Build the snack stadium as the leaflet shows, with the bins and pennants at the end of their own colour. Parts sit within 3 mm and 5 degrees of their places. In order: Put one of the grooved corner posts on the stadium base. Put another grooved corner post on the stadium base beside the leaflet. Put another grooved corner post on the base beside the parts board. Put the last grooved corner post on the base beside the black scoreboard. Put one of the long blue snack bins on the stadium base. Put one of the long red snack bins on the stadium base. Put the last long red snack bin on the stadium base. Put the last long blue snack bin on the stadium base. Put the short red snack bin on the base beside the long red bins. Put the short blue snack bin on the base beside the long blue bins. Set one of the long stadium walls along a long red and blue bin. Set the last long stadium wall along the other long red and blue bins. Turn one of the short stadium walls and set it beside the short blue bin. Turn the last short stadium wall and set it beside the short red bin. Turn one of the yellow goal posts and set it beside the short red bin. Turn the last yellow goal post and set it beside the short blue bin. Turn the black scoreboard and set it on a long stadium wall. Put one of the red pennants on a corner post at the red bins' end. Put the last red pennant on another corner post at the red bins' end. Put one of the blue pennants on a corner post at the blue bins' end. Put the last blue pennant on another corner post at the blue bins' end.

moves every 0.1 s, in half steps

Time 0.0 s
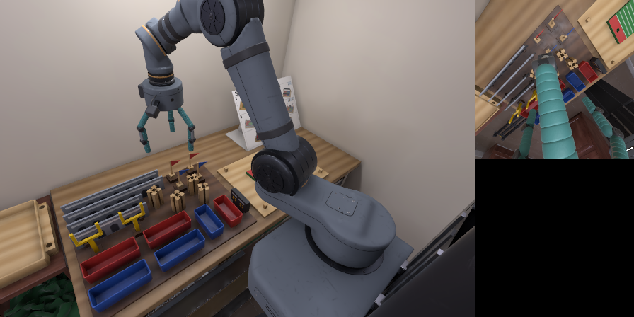C539 R456609401500600501579500561128e499516365

hold
R491500498500498500500
R478502495500496500460
R461528490500490500460
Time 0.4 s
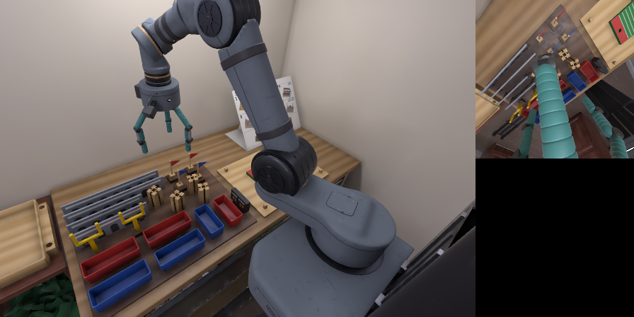C539 R453610400500600501578500563125e497516365

R448566487500486500460
R444592486500484500460
R444602486500482500460
R452604488499486502460
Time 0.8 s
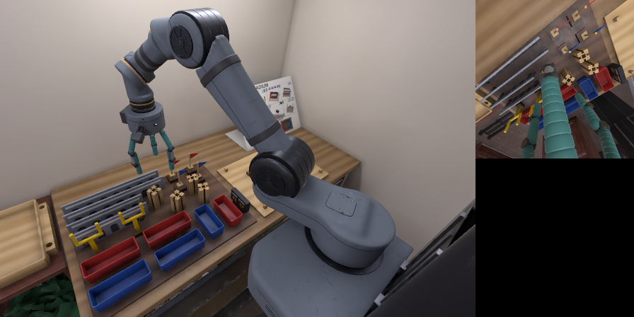C539 R441630397501600500569499572092e485526368

R462604492500490503467
R475590495
R488566498
R498538499
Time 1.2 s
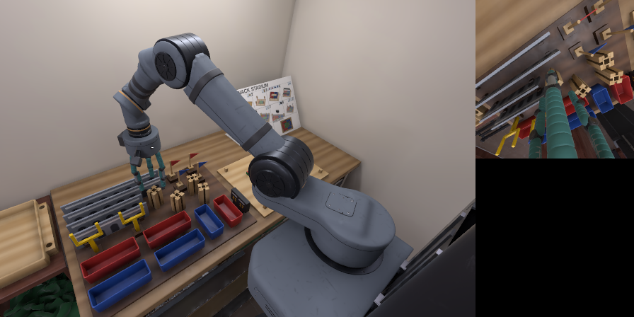C539 R436647396501600500567500574064e476538371

R501514498
R500502500
hold
hold
R500514500
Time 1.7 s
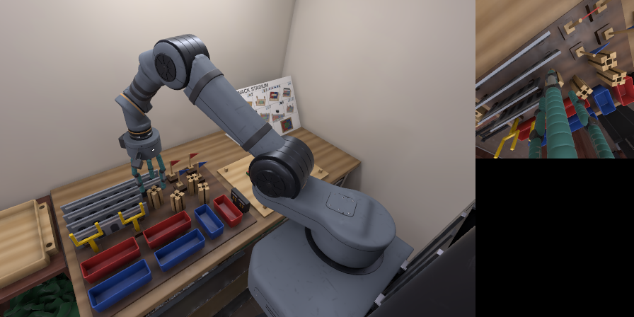C539 R436648396500600500567500574064e476538371

R499534502500502500500
R497544500
R497542500
R500534500
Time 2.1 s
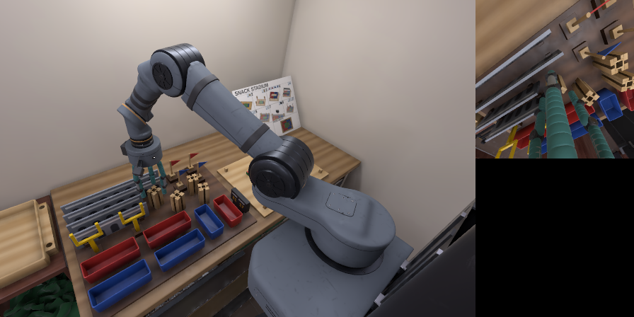C539 R436657396500600500568500574064e473544373

R502524501
R502514501
R500506500
hold
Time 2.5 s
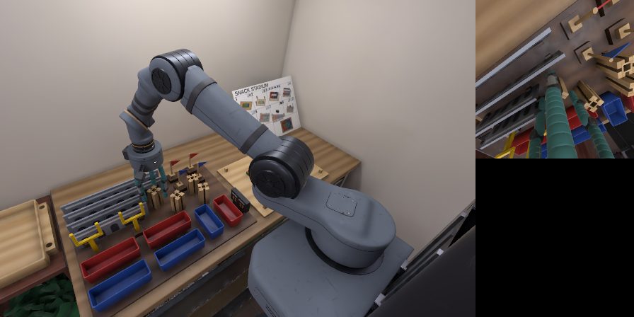C539 R436660396500600500568500574064e472546373

R500500500500500500472
hold
hold
R500500500
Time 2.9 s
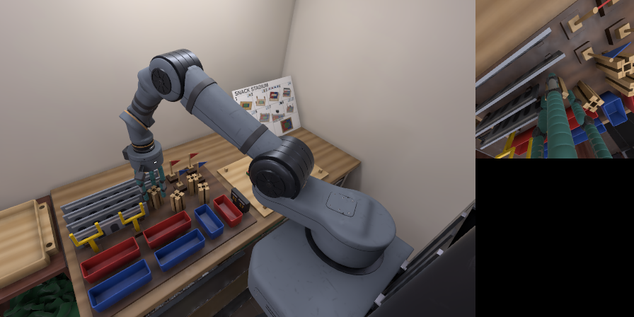C539 R436660396500600500568500574047e472546373

hold
hold
hold
R500500500500500500493
R500500500500500500504
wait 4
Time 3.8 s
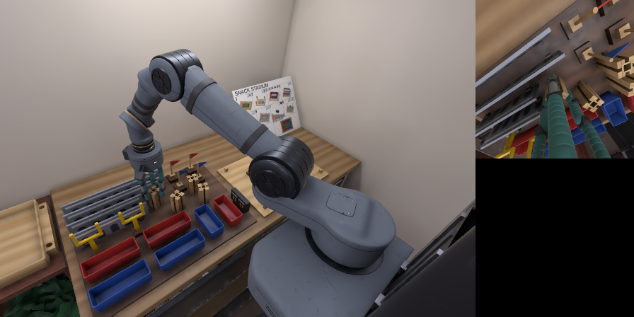C539 R436660396500600500568500574042e472546373

R500474500
R502446501
R517416504
R538402511
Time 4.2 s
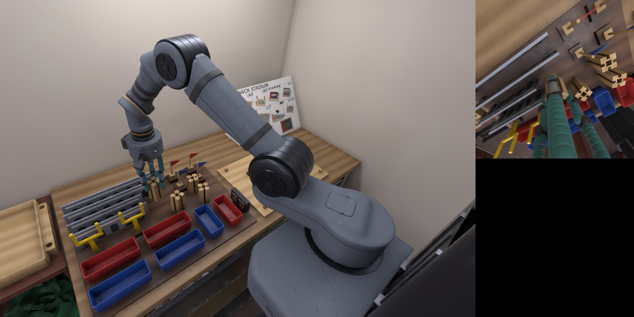C539 R438647397499600501568500574042e476538372

R566410522498504499500
R590430529
R607452535498506499500
R615470537498508499500
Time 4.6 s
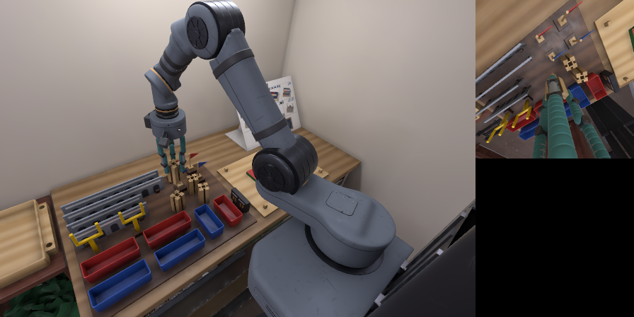C539 R458633403499600501570501571042e492523373

R618484537497508497500
R620490538498508496500
R620496538500508497500
R620502538498510499500
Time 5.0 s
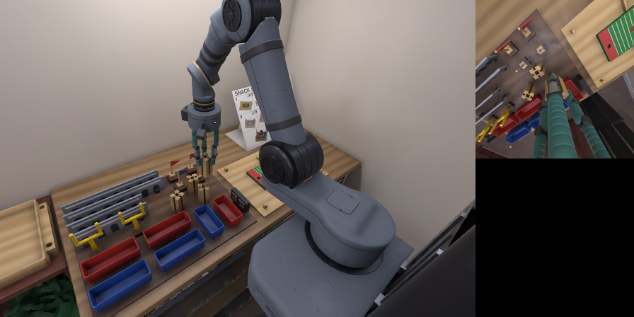C539 R484631411499600500574500567042e508517377

R620504538498510499500
R620506538500510497500
R618508537500510497500
R616510536498510499500
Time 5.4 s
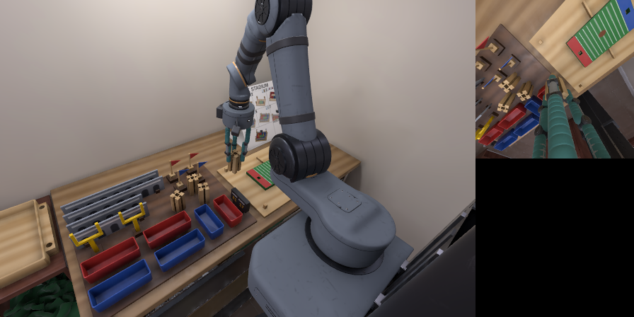C539 R511633420500600499579501561042e523515384

R617510539500510500500
R618512537501510498500
R618514537501510498500
R615514537498510499500
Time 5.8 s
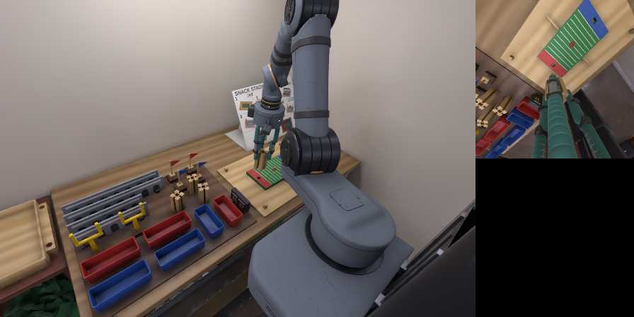C539 R536636428500600499584501555042e539515392

R617514539500510500500
R617514539501510498500
R617514539501510498500
R615516537501508498500
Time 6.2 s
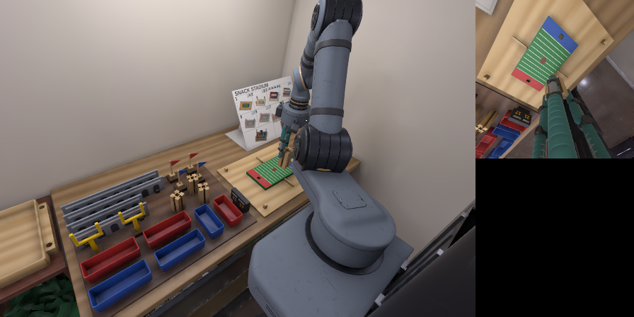C539 R562639436500600499587501549042e556519399

R615516537501508498500
R617518539501508498500
R615518537501508498500
R615520537501506498500
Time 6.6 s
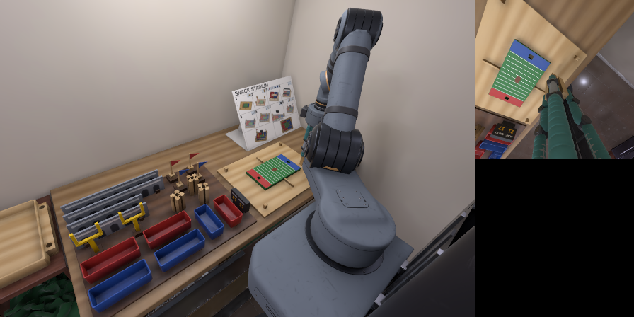C539 R588643444500600498590501544042e574525406

R611524536501506498500
R602530534503506500500
R570536523
R535538511
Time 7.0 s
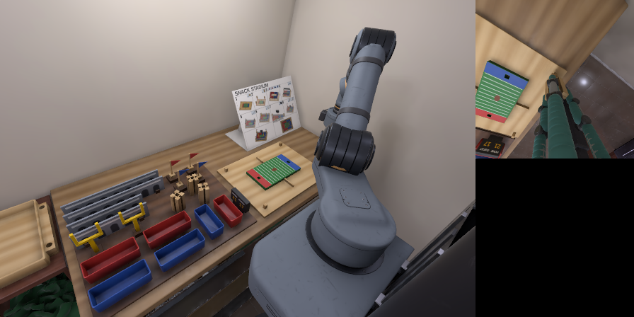C539 R607650450499600499591501541042e589535411

R509524505
hold
hold
hold
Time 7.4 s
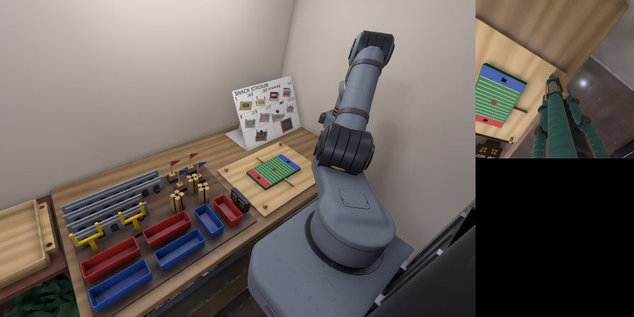C539 R607652450500600500591500541042e590537412

hold
R501502498
R503506497
R504510495
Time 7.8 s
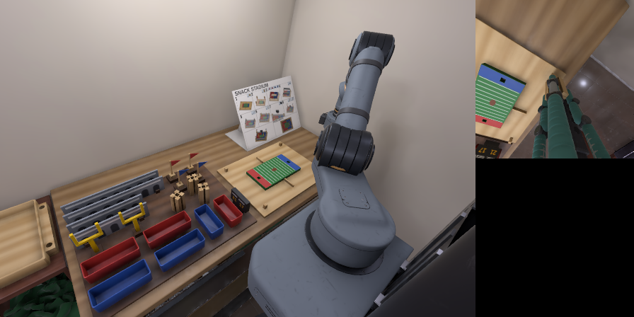C539 R608653450500600499591500541042e590538412

R503512497499498502500
R500512500
R499512502
R500512500
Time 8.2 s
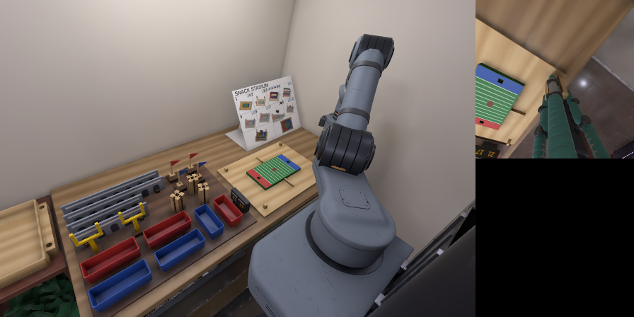C539 R608656450499600499591501542042e591539413

R500510500
R500510500
R500512500
R500512500
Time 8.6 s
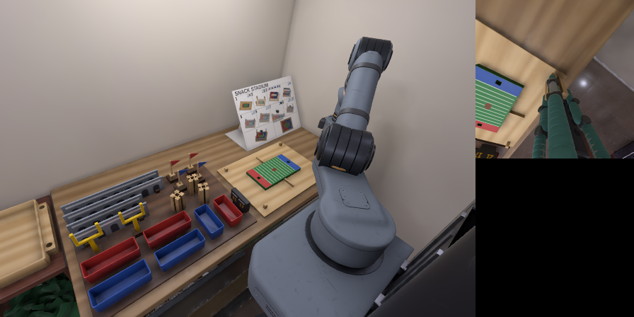C539 R608658450499600499591501542042e592541414

R500510500
hold
hold
R500502500500500500515
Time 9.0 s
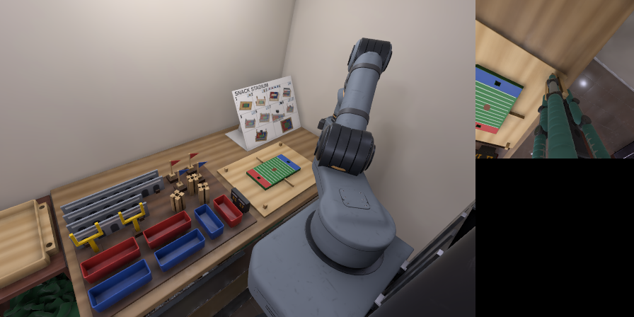C539 R608659450500600499591501542042e592542415

hold
hold
hold
hold
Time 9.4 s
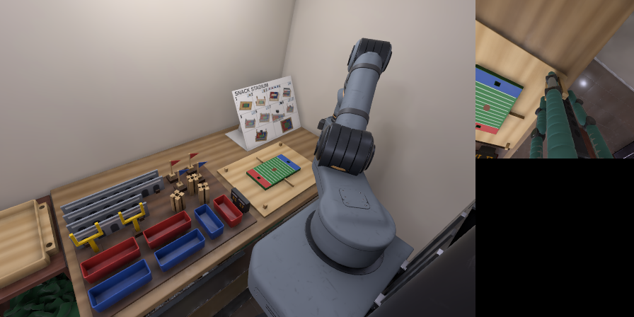C539 R608659450499600499591501542057e592542415

hold
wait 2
R500474500
R494446498
R465434486500502500500
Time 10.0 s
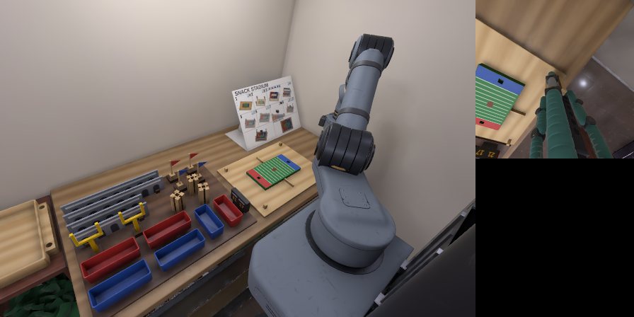C539 R607653450500600499591501542057e591538412

R428438473498504499500
R399454464498506499500
R383472459498508499507
R381484455497510500500
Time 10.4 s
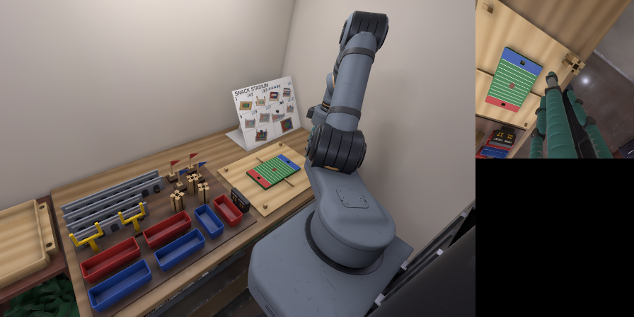C539 R588643443500600500593500538058e575526406

R384490454499510502500
R383492456499510502500
R381494455497510500500
R381494455498512499500
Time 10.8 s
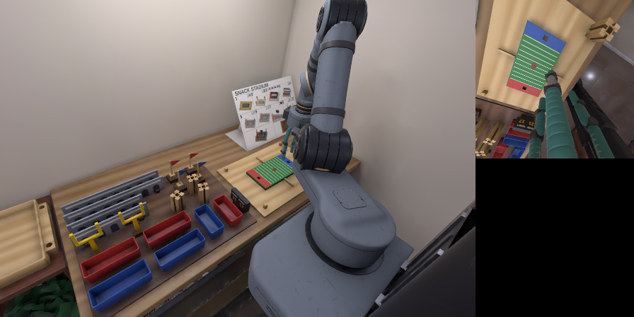C539 R562641433500600500595500530064e557519400

R381496455500512500500
R381496455499512502500
R383496456499512502500
R382498457499512502500
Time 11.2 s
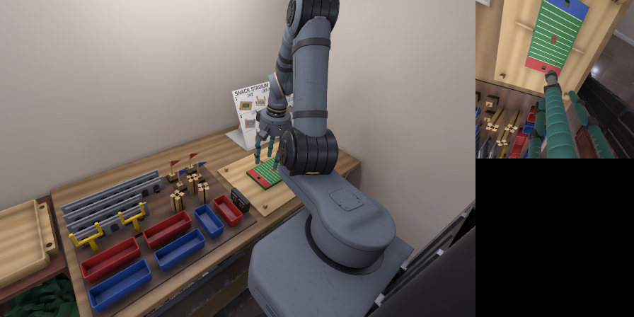C539 R536640423500600500598500521064e539517393

R381500455499512502500
R383500456500510500500
R383500456500510500500
R383502456500510500500
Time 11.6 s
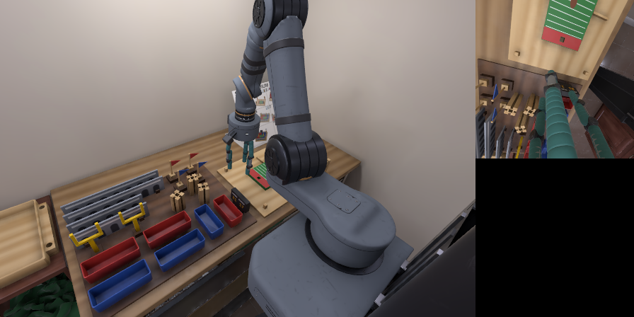C539 R510640414501600500599499513064e520517385

R383506456500508500500
R386514458500506503500
R395522461500506503500
R430532475
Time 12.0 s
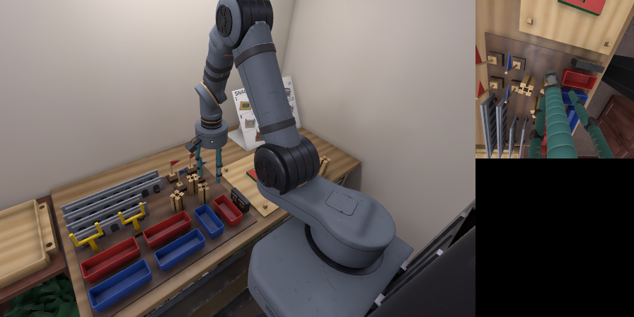C539 R485643404501600500600499507064e503520378

R465536486
R490524497
hold
hold
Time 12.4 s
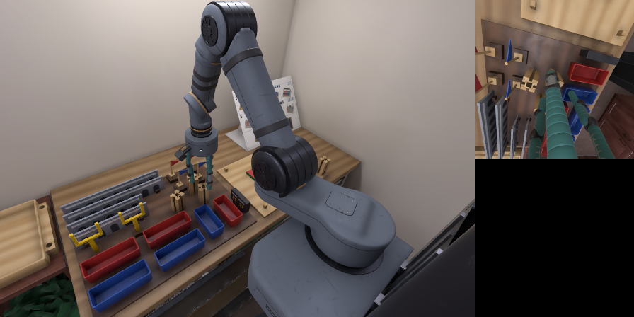C539 R480648403500600500600500506064e498524379

hold
R500524500
R500544500
R499548502
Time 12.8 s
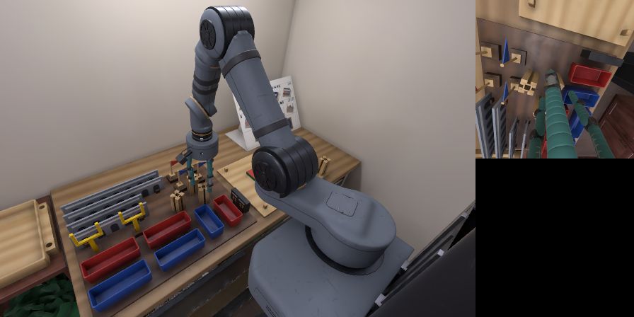C539 R480653402500600500600500507064e496527382

R499540502
R500530500
R500520500
R500510500
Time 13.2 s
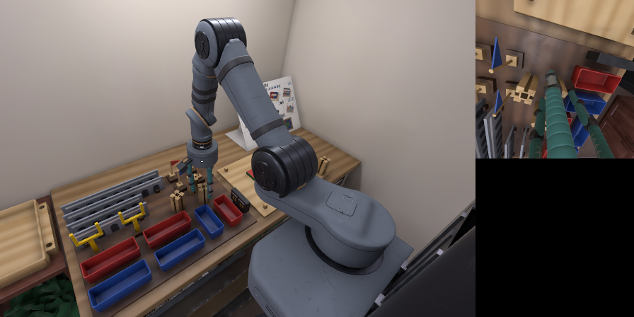C539 R480660403500600500600500507064e494532385

hold
R501500498
R501500498500500500472
hold
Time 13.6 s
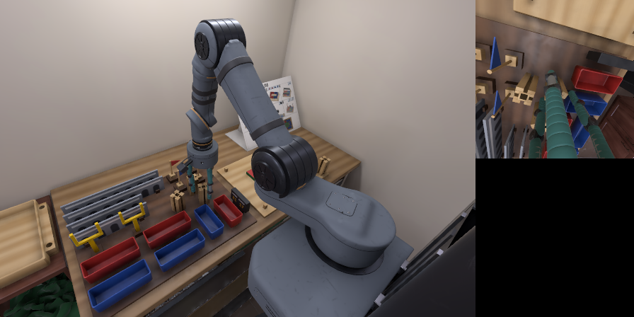C539 R480660403500600500600500507063e494532385

hold
hold
hold
hold
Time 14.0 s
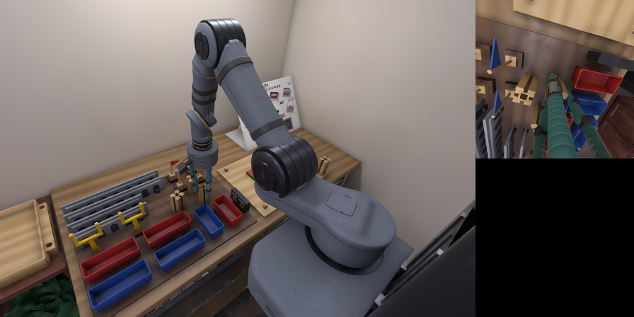C539 R480660403500600500600500507042e494532385

hold
R500500500500500500493
R500500500500500500504
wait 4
R499476502
R503450505
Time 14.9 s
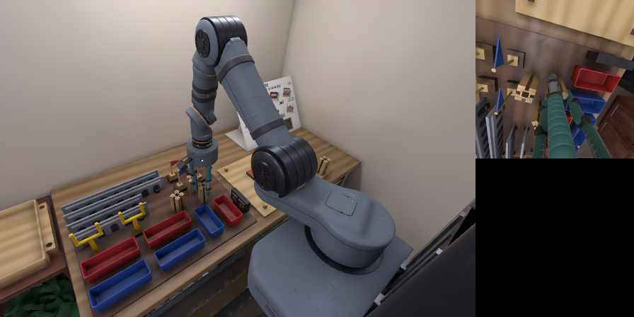C539 R480657403500600500600500507042e494531384

R522434527500498500500
R545434552498496499500
R563450574498492499500
R571470589500490500500
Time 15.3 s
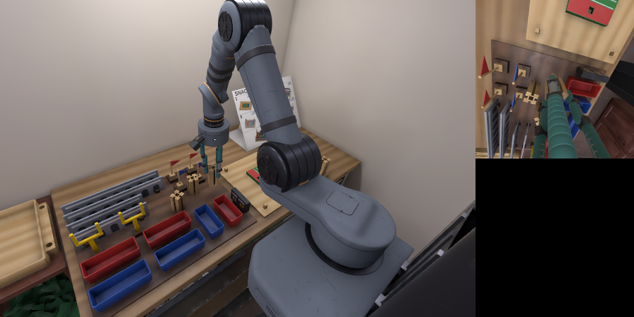C539 R490645415500600500599500511042e506523385

R576484593500488500500
R577490592500486500500
R577494589500486500500
R571496584500488500500
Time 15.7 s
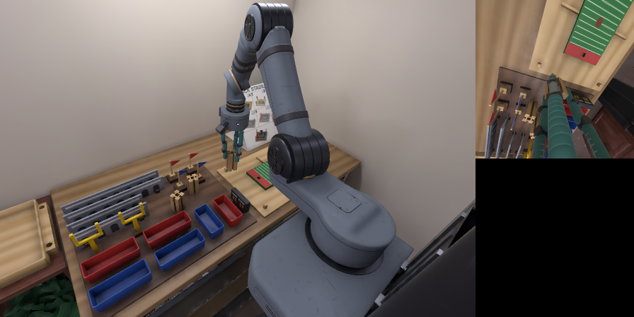C539 R507642435500600499598500521042e519525397

R554500566503490500500
R536500544503492500500
R517498520
hold
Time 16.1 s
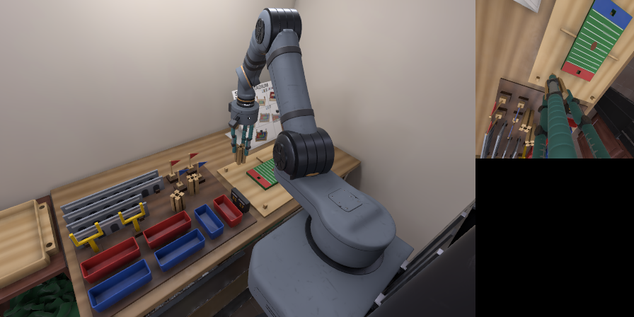C539 R514642443500600500597500525042e526528403

R500500500
hold
B500499500
B500491500
B500476500
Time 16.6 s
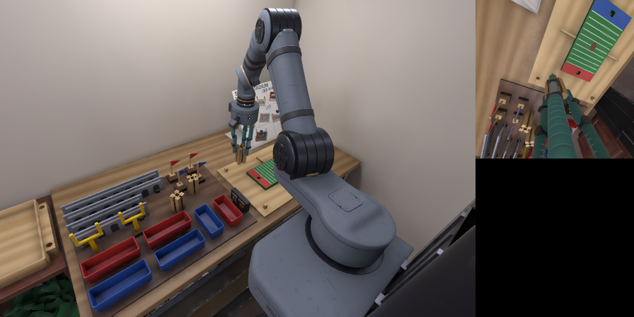C539 R515642443500600500597500525042e527528403

B500461500
B500452499
B500453499
B500461499
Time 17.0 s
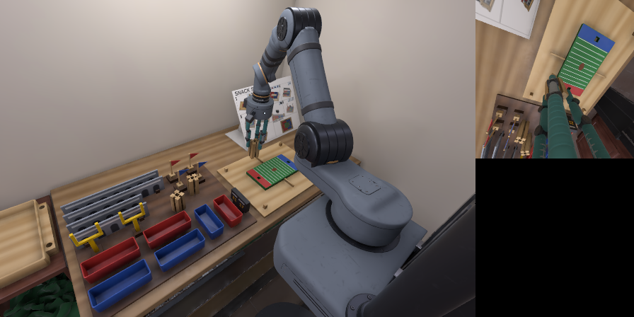C539 R531642456500600500597500525042e542528415

B500476500
hold
hold
hold
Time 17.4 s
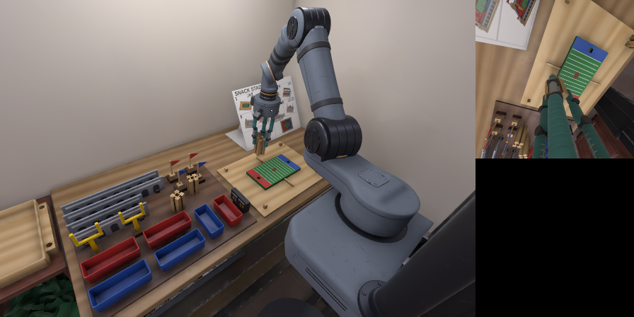C539 R535642459500600500597500525042e547528419

hold
hold
hold
hold
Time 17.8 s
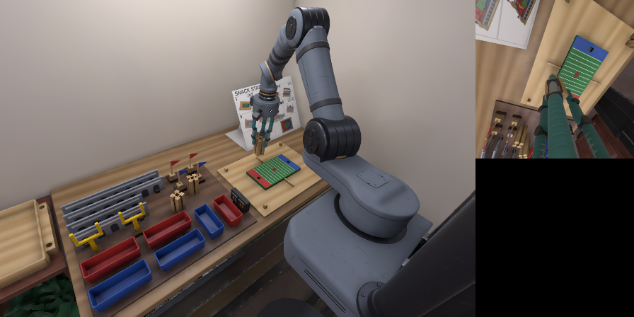C539 R535642459500600500597500525042e547528418

hold
R514500517500496500500
R531500537500494500500
R550502558499490502500
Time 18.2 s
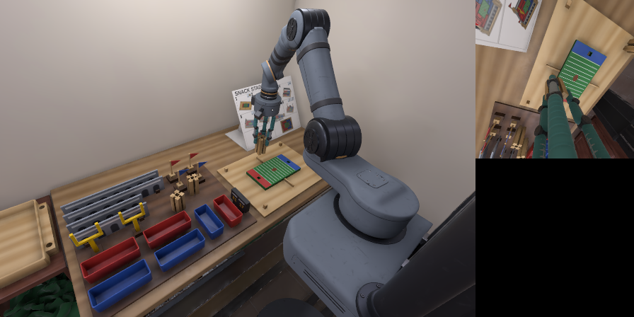C539 R538642462500600500596500527042e549529421

R561502573502488501500
R568502581502488501500
R569504582502486501500
R571508584503486500500
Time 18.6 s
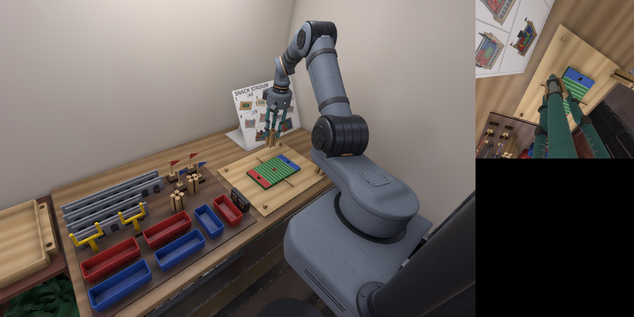C539 R553643479500600499593500537042e560537431

R569512585503490500500
R566518582503492500500
R559526573502492501500
R538534548
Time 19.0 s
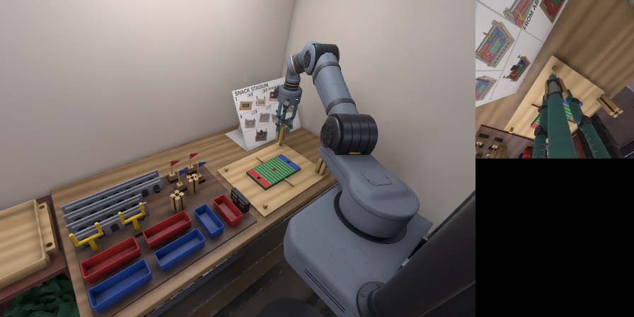C539 R567647496500600498590501543042e571555441

R516536521
R501520508
R497504503
hold
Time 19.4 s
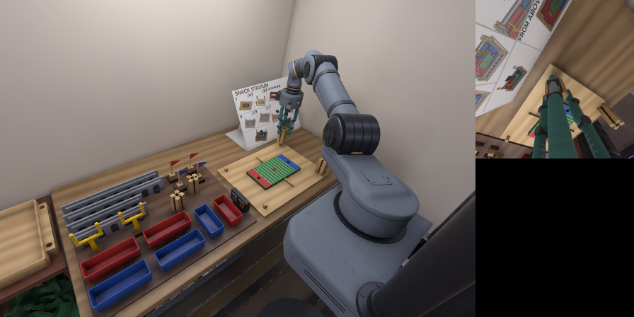C539 R569652498500600500590500544042e572561443

hold
hold
R499504502
R497508503500500497500
